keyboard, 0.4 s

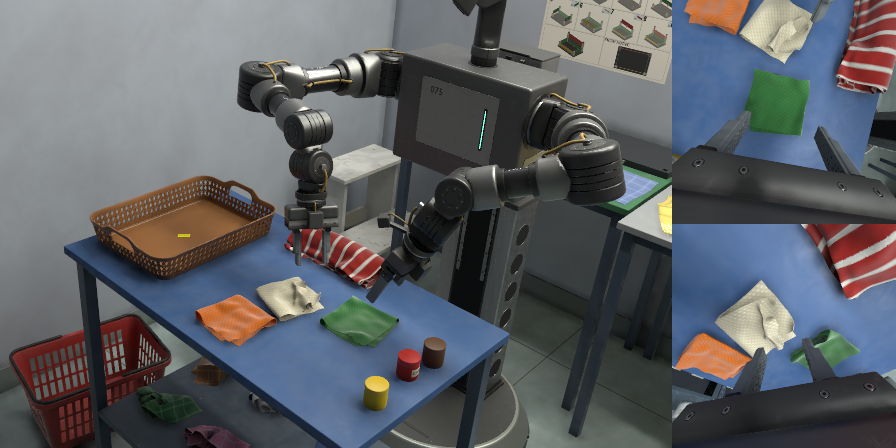R 4 847 1441, 7 97 -24, 97 0 26, 50. L 161 840 1329, -37 90 23, 61 5 79, 89. Base. Camera 947, 3 47 88, 100 -7 0

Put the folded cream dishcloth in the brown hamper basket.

R> a10 f2 w2 e2 L> a3 s2
